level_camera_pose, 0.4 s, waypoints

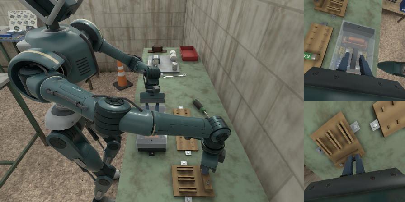R 183 581 348, 1 100 0, 34 0 94, 9. L -10 544 581, -2 82 -57, -100 -1 3, 30. Camera 623, -1 61 80, 100 2 0
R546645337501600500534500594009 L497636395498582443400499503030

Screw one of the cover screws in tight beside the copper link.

R545634337501600500524500597000 L497622401498582443400500503030
